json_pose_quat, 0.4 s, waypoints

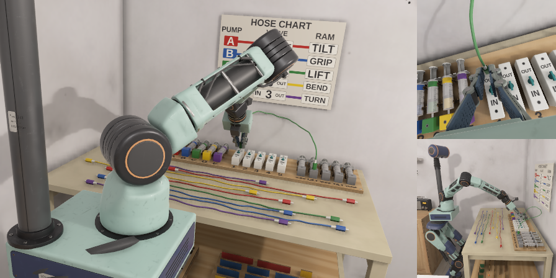R 757 -74 877, 67 -1 -74, -1 -100 0, 13. Camera -521 -281 1295, 92 24 -31, 28 -96 7
{"arm": {"position": [0.757, -0.074, 0.877], "rotation": [0.003, 0.932, -0.002, 0.362], "gripper": 0.013}}

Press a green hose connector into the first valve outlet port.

{"arm": {"position": [0.755, -0.074, 0.861], "rotation": [0.001, 0.934, -0.003, 0.357], "gripper": 0.000}}
